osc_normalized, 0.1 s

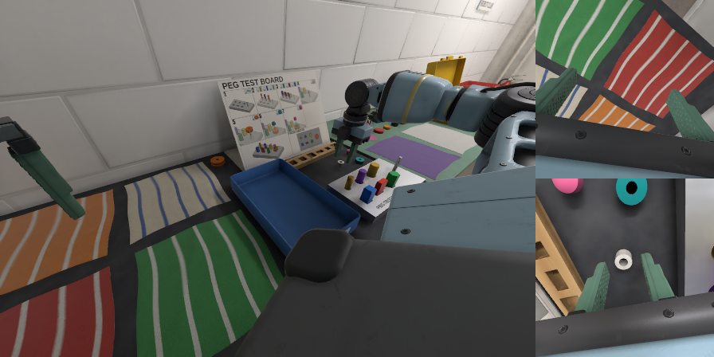R 310 -686 39, 1 0 -100, -94 35 -1, 40. L 432 -2 239, 0 0 -100, 0 100 0, 110. Base. Head -54 37. Camera 198 -71 371, 46 -65 -60, -81 -58 0

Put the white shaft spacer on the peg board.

[0.000, 0.000, -0.010, 0.000, 0.000, 0.000, 0.26, 0.000, 0.000, 0.000, 0.000, 0.000, 0.000, -1.00, 0.000, 0.000, 0.000, 0.000, 0.000]
